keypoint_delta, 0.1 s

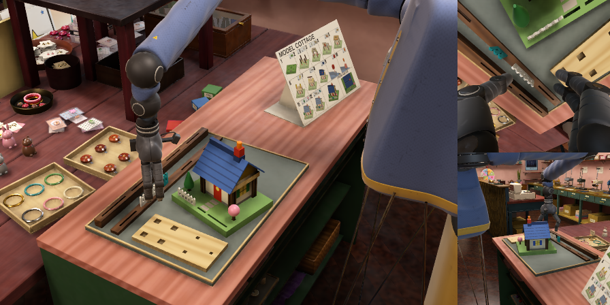R -215 1008 1314, -2 100 2, 21 2 -98, 82, tips 0 -53 177, 15 51 178, -15 52 178. Camera 1107, 0 57 82, 100 0 0

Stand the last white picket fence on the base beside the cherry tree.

R493504511537500496473498501t500500500m500500500
